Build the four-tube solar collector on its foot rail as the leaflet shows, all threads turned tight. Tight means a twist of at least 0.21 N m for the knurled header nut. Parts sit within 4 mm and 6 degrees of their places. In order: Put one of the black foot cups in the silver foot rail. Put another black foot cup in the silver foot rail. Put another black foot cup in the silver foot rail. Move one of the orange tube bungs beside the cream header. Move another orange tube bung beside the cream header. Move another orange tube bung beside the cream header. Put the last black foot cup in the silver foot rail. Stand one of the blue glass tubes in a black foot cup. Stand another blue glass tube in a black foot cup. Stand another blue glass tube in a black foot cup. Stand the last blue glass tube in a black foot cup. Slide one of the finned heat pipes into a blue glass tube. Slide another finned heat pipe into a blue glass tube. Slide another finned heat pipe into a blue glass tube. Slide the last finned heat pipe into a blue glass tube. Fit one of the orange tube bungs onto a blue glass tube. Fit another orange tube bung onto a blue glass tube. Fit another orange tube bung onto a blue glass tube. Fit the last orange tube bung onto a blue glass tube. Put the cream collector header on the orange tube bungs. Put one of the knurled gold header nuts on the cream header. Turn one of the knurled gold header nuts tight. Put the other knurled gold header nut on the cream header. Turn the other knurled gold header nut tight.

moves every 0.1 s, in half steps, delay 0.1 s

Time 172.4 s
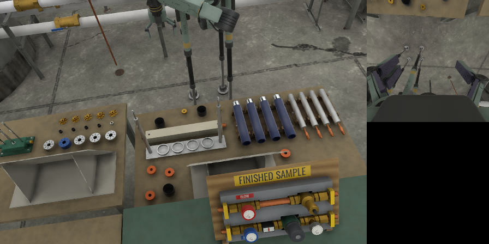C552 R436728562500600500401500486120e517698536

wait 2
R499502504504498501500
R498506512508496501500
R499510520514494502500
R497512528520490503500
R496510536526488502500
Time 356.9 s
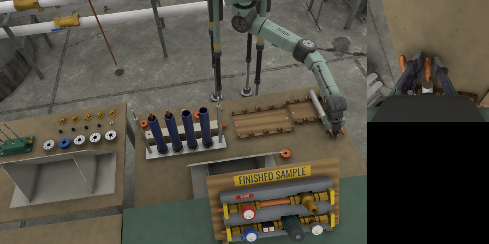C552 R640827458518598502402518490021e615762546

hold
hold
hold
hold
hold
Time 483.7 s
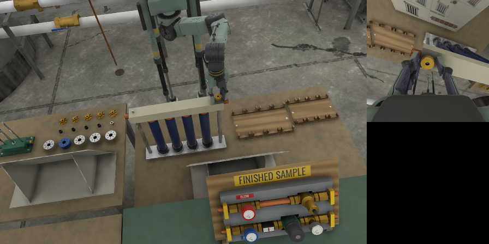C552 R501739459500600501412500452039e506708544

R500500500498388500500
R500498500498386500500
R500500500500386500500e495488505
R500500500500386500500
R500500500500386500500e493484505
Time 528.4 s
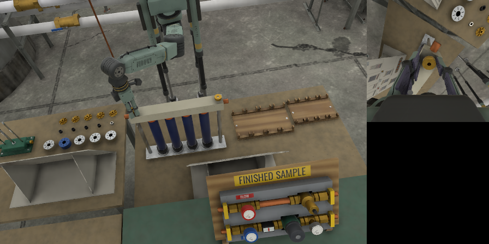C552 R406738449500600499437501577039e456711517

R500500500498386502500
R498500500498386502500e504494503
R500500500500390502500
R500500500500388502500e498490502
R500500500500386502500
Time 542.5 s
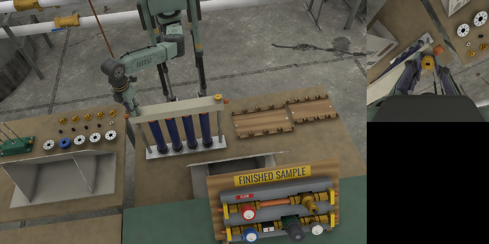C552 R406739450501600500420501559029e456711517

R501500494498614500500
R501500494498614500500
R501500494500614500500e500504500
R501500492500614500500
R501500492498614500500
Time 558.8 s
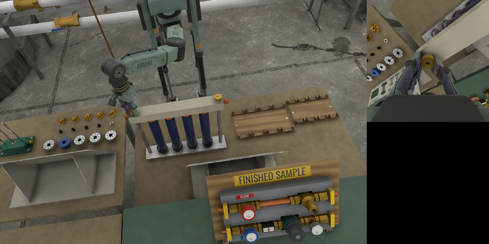C552 R406739450501600500586499448029e456715515

R499502494498468502500
R501500494498434500500
R498500498500406500500e498496502
R498500500500388502500
R500500500498388502500
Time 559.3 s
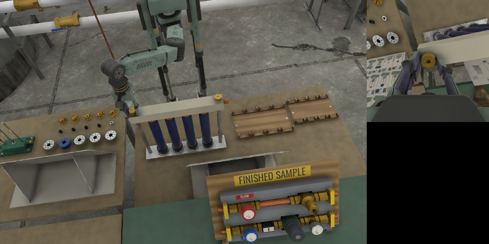C552 R406739449500600500600500499039e456715515

R502500500498386500500e502496502
R500500500500388500500
R500500500500386502500e500494502
R500500500500396502486
R500500500500446500500
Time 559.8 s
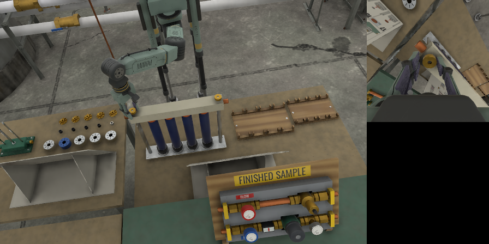C552 R406739449500600499553501585039e456714515

R498500500500506500500
R498500498500554500500
R497500496500580500500e500498502
R495500493498592500500
R497500496498596500500
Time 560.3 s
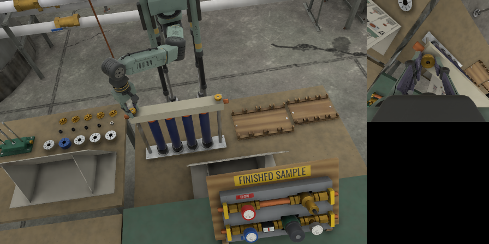C552 R406739450501600500573499569029e456714515

R497500496500598500495
R497500496500590500500e496498499
R497500496500558500500
hold
hold
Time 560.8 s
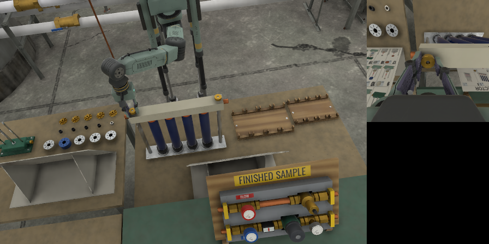C552 R406739449501600500600499508029e456714515

hold
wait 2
R497500496498516502490
R497500496498528502500
R499500496498524500500
hold
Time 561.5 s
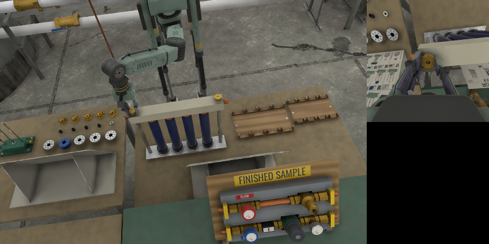C552 R406739449500600500600500497029e456715515

hold
hold
hold
R499500496498514500500
R499500496498524500500
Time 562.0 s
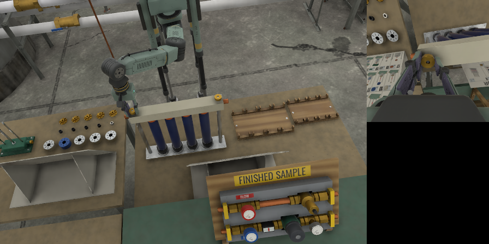C552 R406739449500600500600500495028e456715515

R499500496498520500500
hold
hold
R500500500500500500500
hold
hold
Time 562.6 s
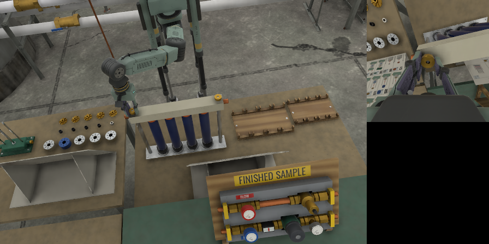C552 R406739449500600500599500487028e456715515

hold
R500500500500500500513
hold
hold
hold
hold
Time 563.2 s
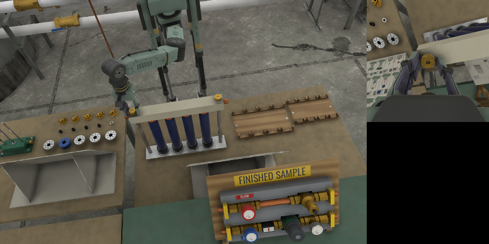C552 R406739449500600500599500487041e456715515

R498480500492506501500
R498456502481506504540
R498448518477504505540
R495460538479500505540
R492474561479500505540e574494522
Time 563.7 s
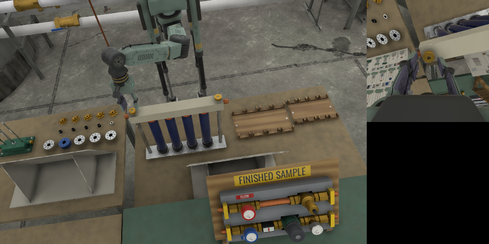C552 R406732452498599488599500484049e461712517

R491484584481500506537e578498524
R490488593483500506500e571500525
R490490595483500506500e561500524
R491492582485500504500
R493494570489500505500
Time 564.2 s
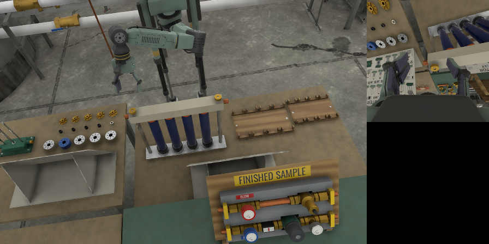C552 R403728473493595470599502484090e479712523

R495498542496500503500
hold
hold
hold
hold
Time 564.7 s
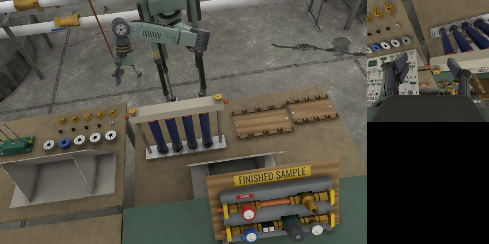C552 R402727480492594466599503484089e484712525

hold
hold
hold
hold
hold
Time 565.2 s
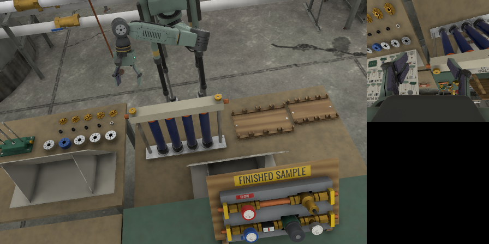C552 R402727480492594466599503484089e484712525

hold
hold
hold
hold
hold
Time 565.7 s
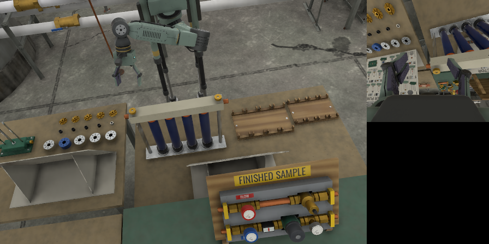C552 R402727480492594466599503484089e484712525

done
